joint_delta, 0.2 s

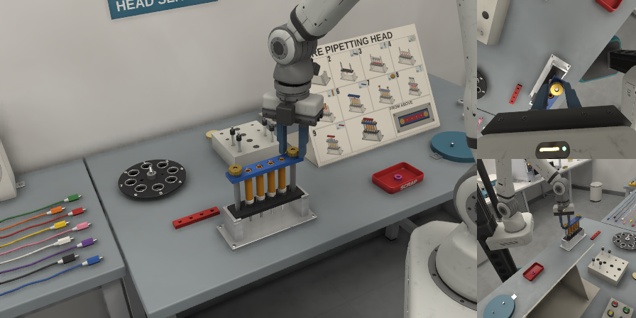R joints 28 12 125 0 43 72, 411 -191 172, 0 0 -100, -98 17 0, 32. Torso joints 484. Base. Camera 234 622 665, 29 -80 -52, -95 -31 -6

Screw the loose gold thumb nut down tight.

R501499502501499214500 B500500500
